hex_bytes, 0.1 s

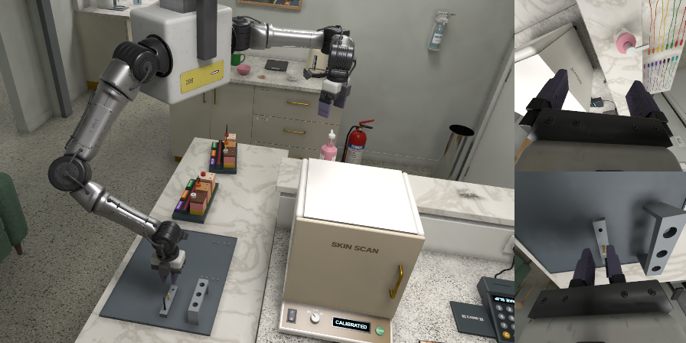R -212 1031 898, 0 100 0, 99 0 -16, 22. L 291 574 1260, 0 100 0, 62 0 79, 94. Base. Camera 1134, 4 56 83, 100 -7 0

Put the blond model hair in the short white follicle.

7A4805854800800800C4B800800800800800800000800800800
